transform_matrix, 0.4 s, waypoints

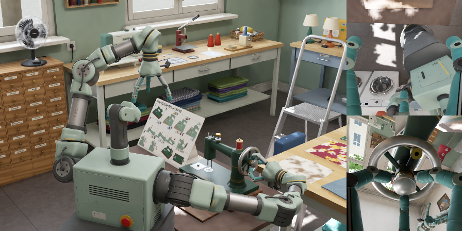R 587 -371 216, 53 85 0, -84 53 15, 45, tips 0 -31 132, 26 15 132, -27 15 132. L 373 26 552, 0 0 -100, 0 -100 0, 142, tips 0 82 147, 71 -41 147, -71 -41 147. Base. Camera -1244 -654 1150, 88 32 -36, 34 -94 0
right matrix: -0.125 -0.838 0.531 0.587 0.075 0.525 0.848 -0.371 -0.989 0.146 -0.003 0.216; gripper: 0.045; thumb: 0.000 -0.031 0.132; index: 0.026 0.015 0.132; middle: -0.027 0.015 0.132
left matrix: 1.000 0.000 -0.002 0.373 0.000 -1.000 0.001 0.026 -0.002 -0.001 -1.000 0.552; gripper: 0.142; thumb: 0.000 0.082 0.147; index: 0.071 -0.041 0.147; middle: -0.071 -0.041 0.147
base: 0.000 0.000 0.000

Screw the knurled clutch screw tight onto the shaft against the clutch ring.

right matrix: 0.636 -0.559 0.532 0.587 -0.399 0.352 0.847 -0.370 -0.660 -0.751 0.000 0.215; index: 0.026 0.016 0.132; middle: -0.027 0.016 0.132
